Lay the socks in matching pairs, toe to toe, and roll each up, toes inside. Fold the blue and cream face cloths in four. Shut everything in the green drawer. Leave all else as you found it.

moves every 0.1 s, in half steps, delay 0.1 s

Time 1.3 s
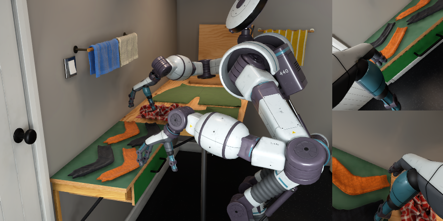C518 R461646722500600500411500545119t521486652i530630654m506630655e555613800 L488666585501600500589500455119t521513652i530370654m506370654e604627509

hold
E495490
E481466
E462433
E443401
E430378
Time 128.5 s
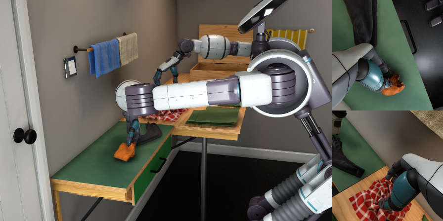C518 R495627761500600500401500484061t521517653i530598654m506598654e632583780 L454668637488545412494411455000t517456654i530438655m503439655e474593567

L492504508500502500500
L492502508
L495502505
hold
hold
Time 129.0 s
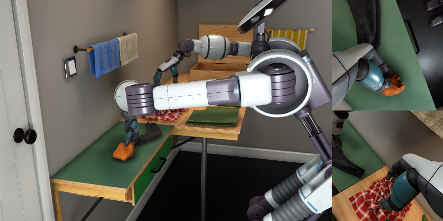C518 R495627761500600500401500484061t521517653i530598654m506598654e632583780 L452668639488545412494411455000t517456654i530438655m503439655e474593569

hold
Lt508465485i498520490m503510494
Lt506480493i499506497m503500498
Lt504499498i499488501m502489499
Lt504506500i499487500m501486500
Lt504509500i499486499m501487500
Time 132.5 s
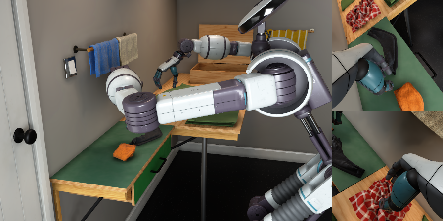C518 R495627761500600500401500484061t521517653i530598654m506598654e632583780 L453649651491595469472468409018t521461653i530423654m505423655e476597538

L499498498513504496500
hold
hold
hold
hold
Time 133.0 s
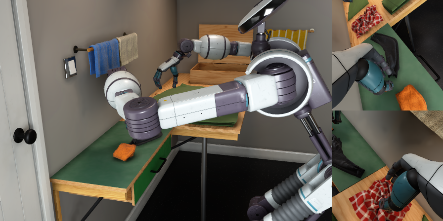C518 R495627761500600500401500484061t521517653i530598654m506598654e632583780 L453649651492597475470474408018t521461653i530423654m505423655e477599535

L496500487508498498500t500502500i500498500m500498500
L492500471515498496500t500505500i500495500m500494500
L490502463519498495500t500509500i500491500m500491500
L491502467519498495500t500511500i500489500m500489500
L490504470517496495500t500512500i500489500m500489500
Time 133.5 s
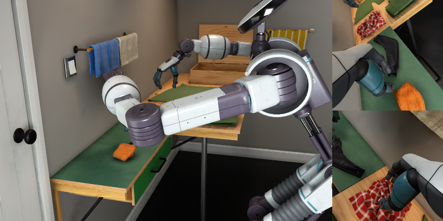C518 R495627761500600500401500484061t521517653i530598654m506598654e632583779 L452649645496599488471487405035t521469653i530414654m505414655e481604524

L492504471517496495500t500511500i500489500m500489500e520516451
L493506473519498495500t500510500i500490500m500490500e520516453
L493506473519498495500
L493508473519496495500
L493510475517496495500
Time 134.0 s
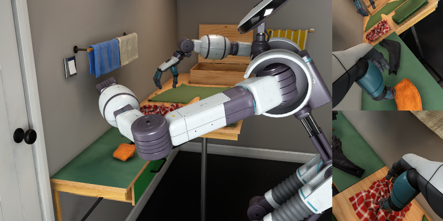C518 R495627761500600500401500484061t521517653i530598654m506598654e632583780 L450650639501600505474505404061t521482653i530401654m505401655e487609511

L494518477517498495500
L494522477519500495500
L494530479519498495500
L493536483517498495500
L497542490513500496500
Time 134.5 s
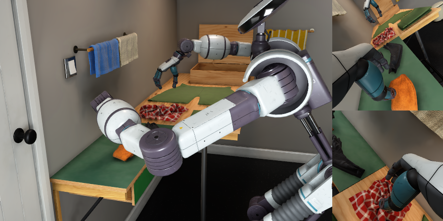C518 R495627761500600500401500484061t521517653i530598654m506598654e632583780 L448656634505598521476521405061t521483653i530401654m505401655e493616504

L499544496510500497500
L500542500e510520497
L500538500502500499500e506514500
L500528500502500499500e506512500
L500520500e506510500
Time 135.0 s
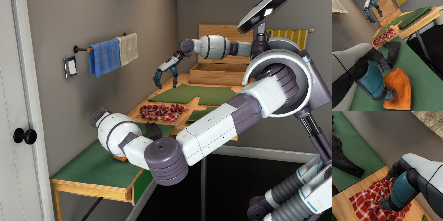C518 R495627761500600500401500484061t521517653i530598654m506598654e632583780 L448667634507596528477528407061t521483653i530401654m505401655e497624502

L500512500502500499500t501501500e502506499
Re498496501
hold
hold
hold
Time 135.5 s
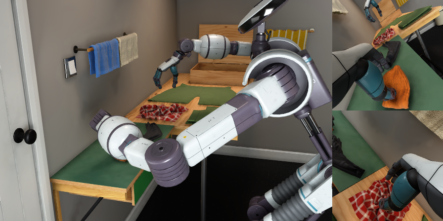C518 R495627761500600500401500484061t521517653i530598654m506598654e632582780 L448668634507596528477529407061t521483653i530401654m505401655e497624502

Lt501502500
hold
hold
hold
Lt500501501
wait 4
Lm500501500
L502502499498500501500t500497499i500504500m500504499
L501504498t500493499i500507500m500508499
L499504498498500501500t500490500i500510500m500510500
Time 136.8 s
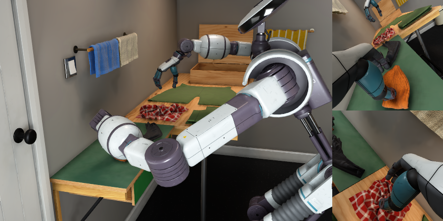C518 R495627761500600500401500484061t521517653i530598654m506598654e632582780 L448668634507596527477528407060t521482654i530402654m505402655e497624502

L499504498498500501500t500489500i500511500m500511500
L499502498498500501500t500490500i500511500m500511500
L499504498498500501500t500490500i500511500m500511500
L499502498498500501500t500491500i500511500m500511500
L499502498496500501500t500490500i500505500m500505500
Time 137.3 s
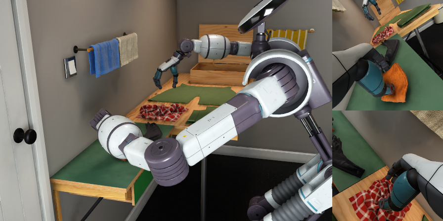C518 R495627761500600500401500484061t521517653i530598654m506598654e632582780 L448669633506597525477526406027t521467653i530419655m505420654e497624502

L499502498t500497500i500505500m500504500
L499502498498500501500t500496500
L499502498498500501500t501495498i500505498m500503499
L499502498498500501500t502481495i500512496m501507498
L499502498496500501500t503473490i500518493m501510496
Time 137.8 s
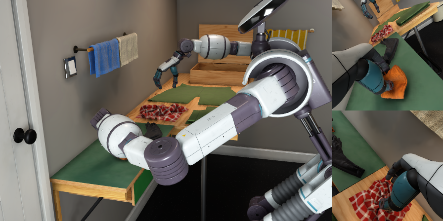C518 R495627761500600500401500484061t521517653i530598654m506598654e632582780 L448670632505597523477524406015t521460653i530425655m505425654e496623502

L499502496t503479492i500514495m501507497
L499502498498500501500t502484494i499511496m500504498
L499504498498500501500t502488496i499509497m500503499
L499502498498500501500t501491497i499507498m500502499
Lt501493498i500506499m500501500
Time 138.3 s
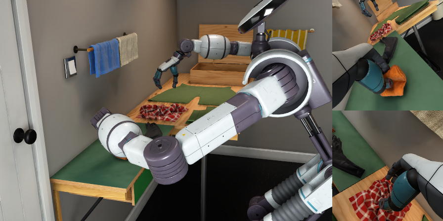C518 R495627761500600500401500484061t521517653i530598654m506598654e632582780 L448670631505598520476521405005t521455652i530428653m506429653e496622502

Lt501496499i500505499
Lt501497499i500503499m500500501
Lt501498500i500502499
Lt500499500i500502500
Lt500500501i500501500
hold
hold
hold
hold
hold
hold
hold
hold
hold
hold
Lt501500500
hold
hold
Lt500499500
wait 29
L501498502494500502500
